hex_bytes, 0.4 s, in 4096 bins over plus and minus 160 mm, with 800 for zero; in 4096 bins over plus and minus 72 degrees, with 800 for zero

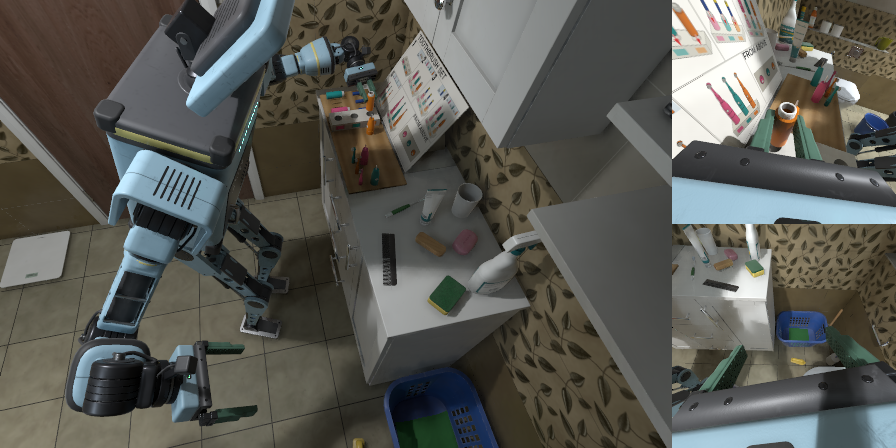R -161 720 128, 78 61 16, 35 -21 -91, 110. L 137 861 1114, 36 35 -87, -93 1 -38, 27. Base. Camera 974, 1 84 55, 100 -1 0

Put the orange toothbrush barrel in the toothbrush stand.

8008008008008008000007DB7F280D800800800FFF800800800
